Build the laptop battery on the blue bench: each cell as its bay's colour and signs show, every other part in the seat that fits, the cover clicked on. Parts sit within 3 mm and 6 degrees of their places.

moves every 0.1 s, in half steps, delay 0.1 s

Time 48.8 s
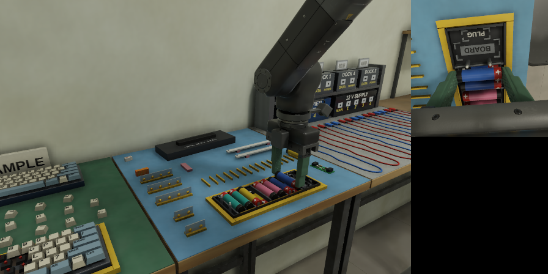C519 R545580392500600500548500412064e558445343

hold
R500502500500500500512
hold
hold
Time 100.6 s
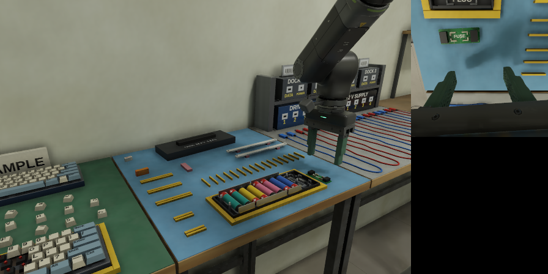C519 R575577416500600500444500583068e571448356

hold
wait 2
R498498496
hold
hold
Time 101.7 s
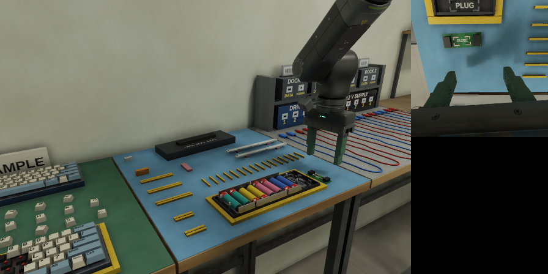C519 R573576412500600500445500584068e570446352

R469520449
R481522468
R494520484
R498512494
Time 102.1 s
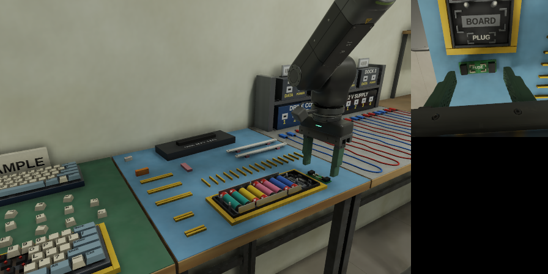C519 R567580403500600500447500585068e568446351

R500508498
R500508500
R500506500
R500504498
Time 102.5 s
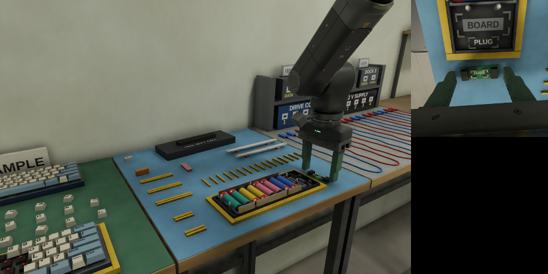C519 R567583403500600500447500585068e567447352

hold
R500498498500500500479
hold
hold
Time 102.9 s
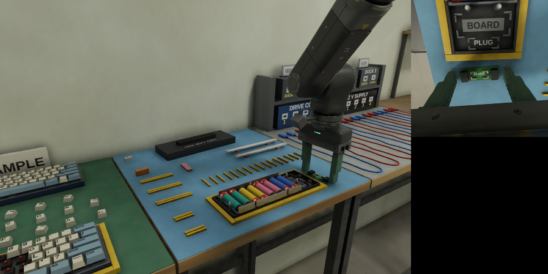C519 R567583403500600500447500585068e567447352

hold
hold
hold
R500490498
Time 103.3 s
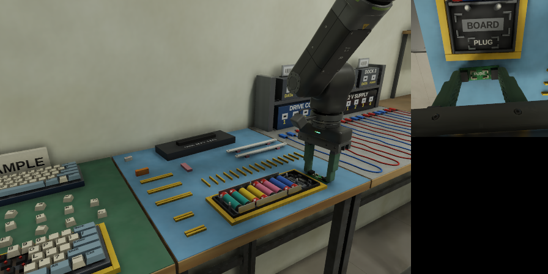C519 R567583403500600500447500585053e567447352

R502474498
R494462496500502500500
R484458490
R460468481500504500500
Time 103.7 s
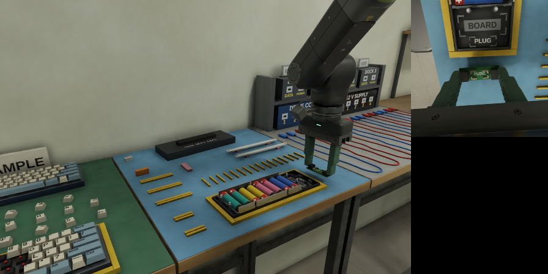C519 R566576402500600500448500585053e568444346

R433486469500506502500
R429500467500506500500
R448508475500504500500
R472508486
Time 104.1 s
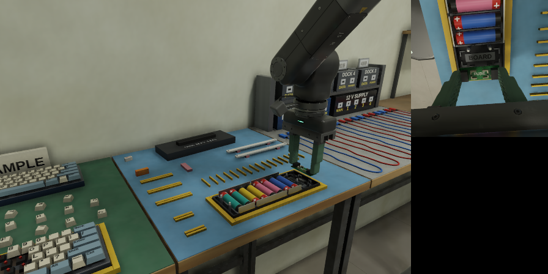C519 R553575397501600500451500587053e564443341

hold
hold
hold
hold
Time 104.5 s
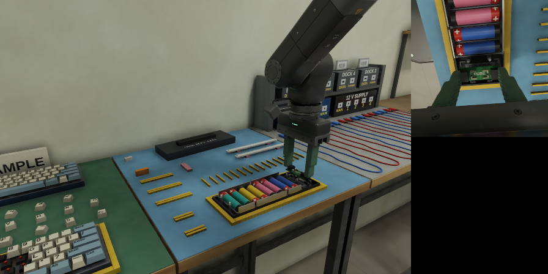C519 R552575396500600500451500587053e563443341

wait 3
R500506500
R498514500
R500518500
R500518498
R500514498
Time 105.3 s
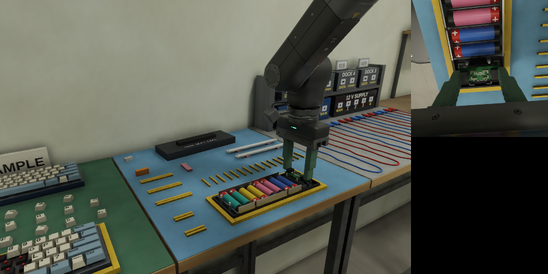C519 R552579397500600500451500587053e562445344

R500510498
R502506500
R502504500
R500504498
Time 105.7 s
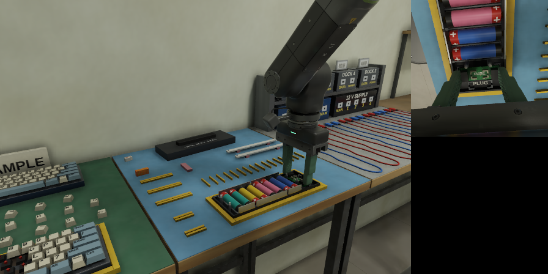C519 R552581397500600500451500587053e561445346

R500506498
hold
hold
R500500500500500500510
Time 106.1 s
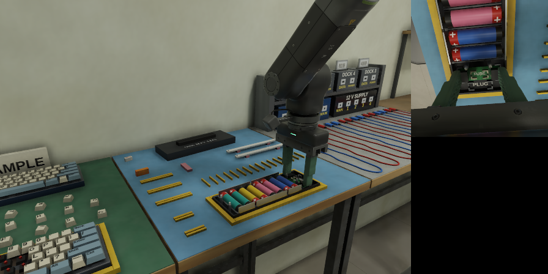C519 R551581397500600500451500587053e561445346

hold
hold
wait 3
R502498498
hold
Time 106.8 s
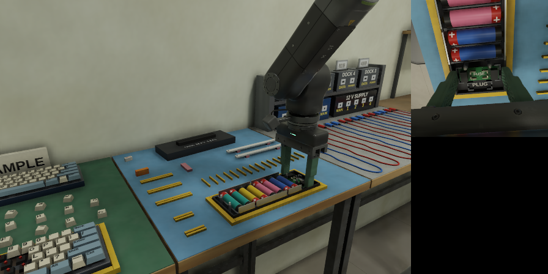C519 R551581397500600500451500587063e561445346

R500496498
R500482498
R498466500500502500473
R482460504500504500500
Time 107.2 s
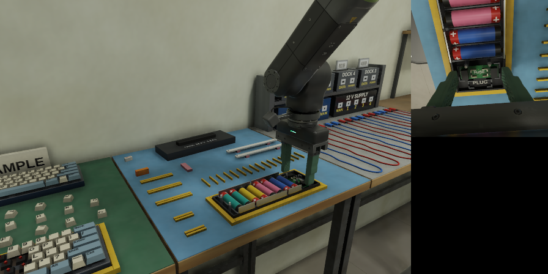C519 R551578397500600500452500588063e562444343

R460466513500508500500
R426480525500520500500
R399492536500532500500
R383500542500544500500
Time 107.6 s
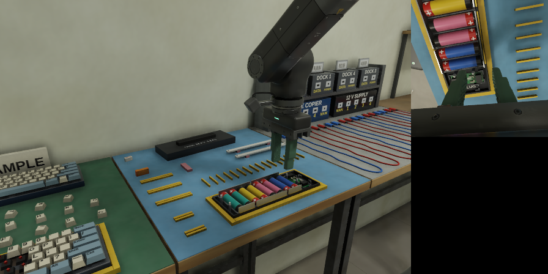C519 R537573402501600500465500594036e557445344

R379500542500552500500
R377500542500558502500
R377500542500560502500
R379498542500560502500
